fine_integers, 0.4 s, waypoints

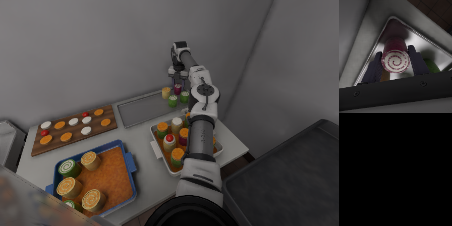R 903 239 42, -1 0 -100, 7 -100 0, 46. Base. Head 22 45. Camera 245 30 508, 66 26 -71, 37 -93 0
90292,23948,4204,31371,1023,-105,4608,0,0,0,3840,7860

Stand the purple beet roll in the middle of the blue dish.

90193,23914,6514,31369,1023,-106,4233,-10,-1,0,3834,7856
